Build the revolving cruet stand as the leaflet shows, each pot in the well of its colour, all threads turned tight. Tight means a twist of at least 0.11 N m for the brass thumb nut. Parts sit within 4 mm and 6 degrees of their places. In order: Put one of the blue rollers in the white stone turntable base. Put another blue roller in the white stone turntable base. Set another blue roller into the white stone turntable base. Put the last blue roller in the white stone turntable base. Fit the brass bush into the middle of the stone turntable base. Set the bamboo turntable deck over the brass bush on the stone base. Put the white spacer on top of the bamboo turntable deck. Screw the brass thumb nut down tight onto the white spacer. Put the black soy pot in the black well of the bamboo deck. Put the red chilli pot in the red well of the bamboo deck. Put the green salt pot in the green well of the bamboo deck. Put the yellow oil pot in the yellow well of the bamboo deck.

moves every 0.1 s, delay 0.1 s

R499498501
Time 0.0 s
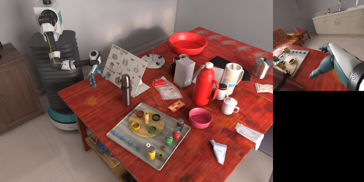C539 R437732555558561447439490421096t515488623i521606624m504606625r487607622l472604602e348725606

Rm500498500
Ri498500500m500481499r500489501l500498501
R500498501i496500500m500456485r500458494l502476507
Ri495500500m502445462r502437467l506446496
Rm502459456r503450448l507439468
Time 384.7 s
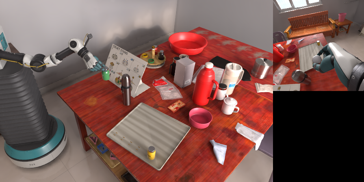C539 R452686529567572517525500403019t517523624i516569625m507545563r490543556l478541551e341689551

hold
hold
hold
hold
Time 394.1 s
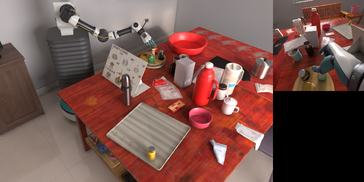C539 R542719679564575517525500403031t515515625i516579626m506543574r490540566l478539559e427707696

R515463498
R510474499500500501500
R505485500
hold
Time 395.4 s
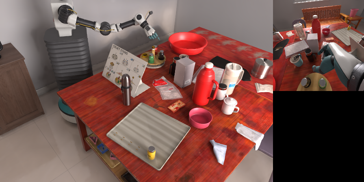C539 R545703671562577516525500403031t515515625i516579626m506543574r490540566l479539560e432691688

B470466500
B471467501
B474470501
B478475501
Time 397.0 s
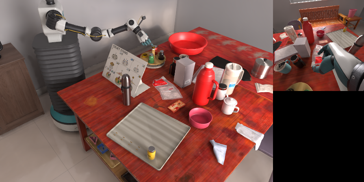C539 R531703645562577516525501403031t515515625i516579626m506543574r490540566l479539560e418690663

R498498500 B497497500
B494494500
B491491500
B488488500
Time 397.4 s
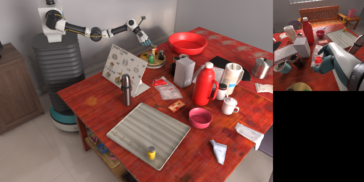C539 R531703644562577516525500403031t515515625i516579626m506543574r490540566l479539560e417690662

B485485500
B481482499
B478479499
B476477499
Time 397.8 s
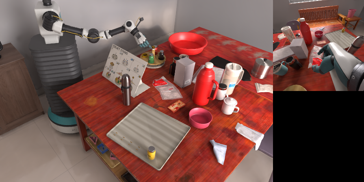C539 R526703636562577516525501403031t515515625i516579626m506543574r490540566l479539560e412691654

B473474500
B471472500
B469469500
B467467499
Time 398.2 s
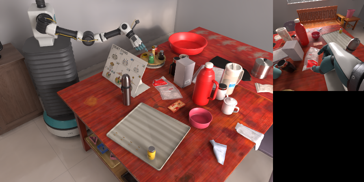C539 R517703624562577516525501403031t515515625i516579626m506543574r490540566l479539560e404691642

B465465499
B464465499
B462464500
B461462500
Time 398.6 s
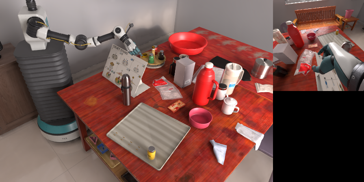C539 R505703604562577516525501403031t515515625i516579626m506543574r490540566l479539560e390690620

B460461499
B459460499
B459460499
B460460499
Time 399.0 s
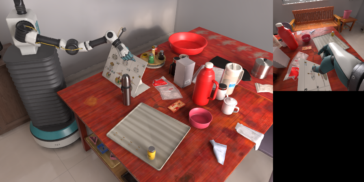C539 R494703587562577516524501403031t515515625i516579626m506543574r490540566l479539560e380690606

B459460499
B459461500
B461462500
B462462499
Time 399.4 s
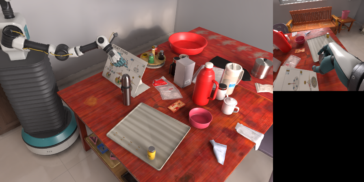C539 R480703567562577516524501403031t515515625i516579626m506543574r490540566l479539560e367690586

B463463499
B464466499
B466467500
B468469500
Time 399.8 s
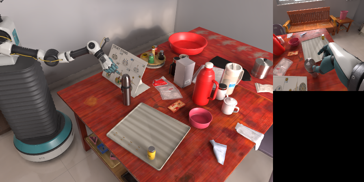C539 R468703548562577516524501403031t515515625i516579626m506543574r490540566l479539560e355690568

B470470500
B473474499
B475475499
B478478500
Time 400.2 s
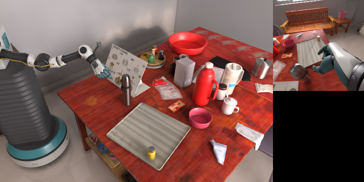C539 R458703534562577516524501403031t515515625i516579626m506543574r490540566l479539560e345690554

B480481500
B483484500
B486487499
B490490500
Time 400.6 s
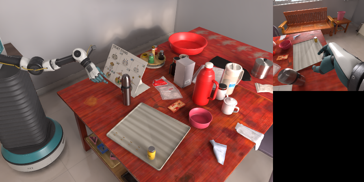C539 R451703524562577516524501403031t515515625i516579626m506543574r490540566l479539560e338690544

B493493500
B496496500
B499497500
B502494501
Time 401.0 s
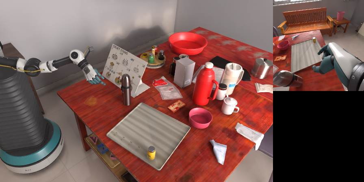C539 R449703520562577516524501403031t515515625i516579626m506543574r490540566l479539560e336690540

B505487502
B507479504
B510472505
B512465507
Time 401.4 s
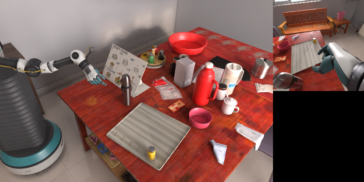C539 R451703518562577516524500403031t515515625i516579626m506543574r490540566l479539560e338690536

B515458507
B517452509
B519447509
B520443511
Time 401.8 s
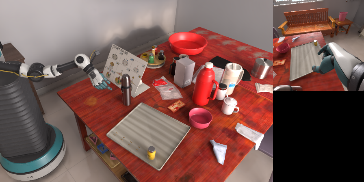C539 R462703506562577517526500404031t515515625i516579626m506543574r490540566l479539560e348690523

B522438511
B523435512
B525431512
B525430513
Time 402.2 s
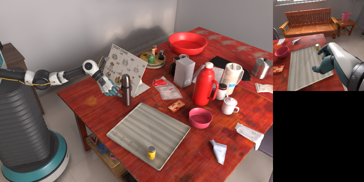C539 R478703490561577519529501404031t515515625i516579626m506543574r490540566l479539560e363690503

B525429513
B525429513
B526429513
B525431512
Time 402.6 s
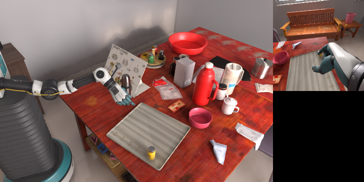C539 R497703473560577522533501406031t515515625i516579626m506543574r490540566l479539560e382690481

B524433512
B522436512
B522439511
B520444510
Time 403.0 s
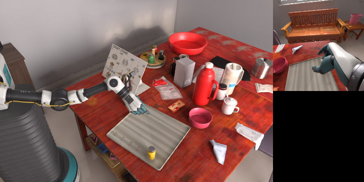C539 R516703456560577524536501407031t515515625i516579626m506543574r490540566l479539560e401690461

B518450509
B516455508
B513461507
B511468506
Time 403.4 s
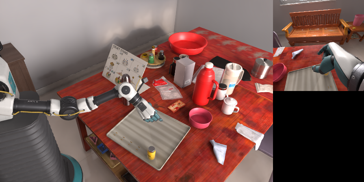C539 R531703444559577525539501408031t515515625i516579626m506543574r490540566l479539560e416690446

B509475505
B506482503
B503489502
hold
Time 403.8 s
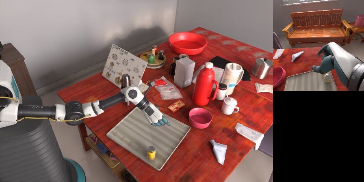C539 R539703438558577526540501408031t515515625i516579626m506543574r490540566l479539560e423691438

hold
hold
hold
hold
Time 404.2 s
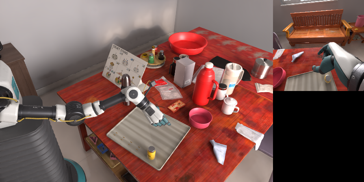C539 R539703438559577526540500409031t515515625i516579626m506543574r490540566l479539560e424691438

R494510497500499500500
R487522496
R479538495500498500500
R477542493500497499500
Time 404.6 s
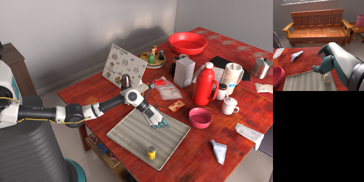C539 R537708437558577527541501409031t515515625i516579626m506543574r490540566l479539560e422695436

R474549492500496500500
R475549491500497500500
R474550492500497500500
R475549493500497500500
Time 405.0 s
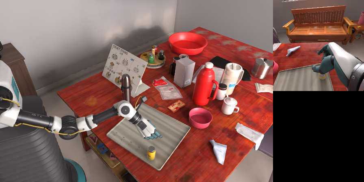C539 R528726434557577529545501411031t515515625i516579626m506543574r490540566l479539560e413712431

R475546493500497500500
R477543493500497500500
R482534494
R487524496500498500500
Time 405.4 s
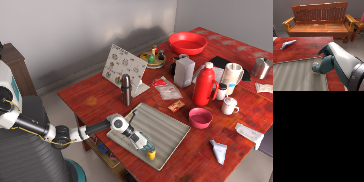C539 R518747431556577532549501413031t515515625i516579626m506543574r490540566l479539560e399726425

R493511499
hold
hold
hold
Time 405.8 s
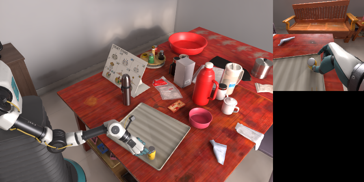C539 R516752430555577532550501413031t515515625i516579626m506543574r490540566l479539560e398728424

R504504504
R509511508499501499500
R511516510
R511515509
R510513507
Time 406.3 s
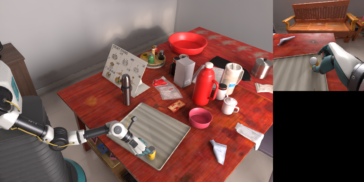C539 R519756432556577531549500413031t515515625i516579626m506543574r490540566l479539560e400725426

R508509505
R503505503
hold
hold
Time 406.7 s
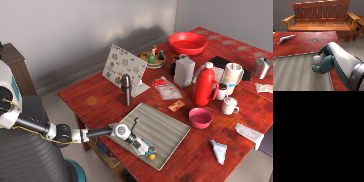C539 R523761434556577531549500413031t515515625i516579626m506543574r490540566l479539560e404722428

hold
Rt500505500i500494500
hold
Rt500505500i500494500
Rt500505500i500494500
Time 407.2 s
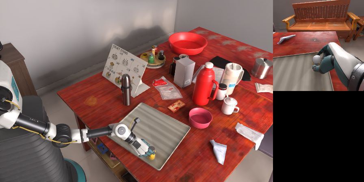C539 R523761434556577531549500413025t515519625i516573626m506543574r490540566l479539560e404722428

Ri499494500
R499498501t499504500i499499500
Rt500504499i500494498
Rt501512497i502487496m500500498r500501498l500500498
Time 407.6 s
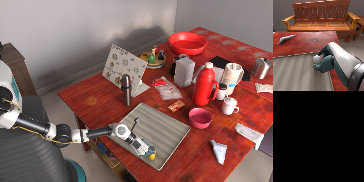C539 R523761434556577531549500413021t515521625i515571626m507543574r490540566l479539560e404722428

Rt501519495i503479494m500500497r500500497
R499497500t501520495m500500497r500500497l501500497
R499488500i503480494m500500497r500500497
R499477500m500500497r500500497l501501498
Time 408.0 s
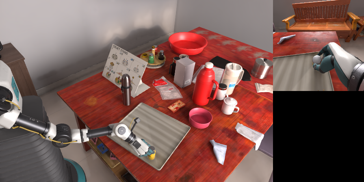C539 R523761434556577531549500413019t515522624i515569625m507543571r490540563l479539557e404722428

R500463502t502520495m500500497r500500497l501501498
R500455502500501500500m500500497r500500497l500500498
R501445504t503520495m500500497l500500498
R501439505500502500500m500500497r500501497l500500498
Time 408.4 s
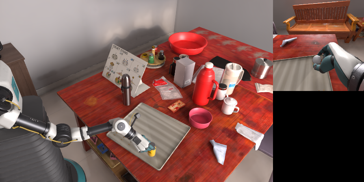C539 R523750434556577531549500413019t514522624i516569625m507543567r490540560l479540555e404722429

R502436506500502500500
R502436505500502500500m500501498l500501498
R502437505500502500500
R501436505500502500500r499501499
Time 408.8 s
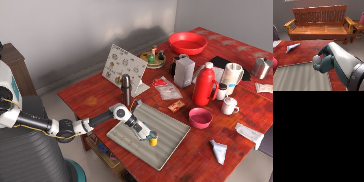C539 R524726436557577530547500412019t515522624i516569625m507544564r491541557l479540552e409716432

R501436506500502500500
R501437505500502500500
R501444505500502500500m500501499r500502499l500501499
R501450504
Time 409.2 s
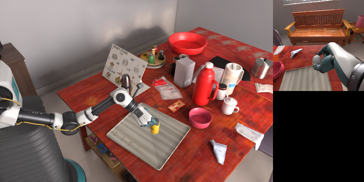C539 R525702438558577529544500410019t515522624i516569625m507544563r490542556l478541551e416705436

R500463503500501500500
R500472502
R499485501
hold
